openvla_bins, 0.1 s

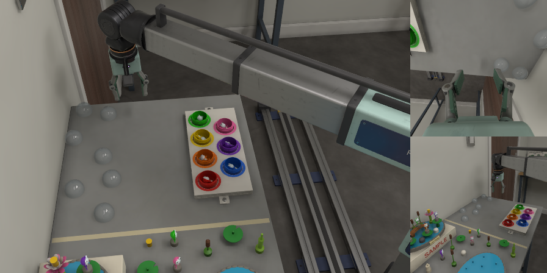R -201 -119 1194, 0 67 74, -97 18 -16, 62. Base. Camera 861, 0 -70 -72

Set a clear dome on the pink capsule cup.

117 132 133 126 128 127 165 128 128 128
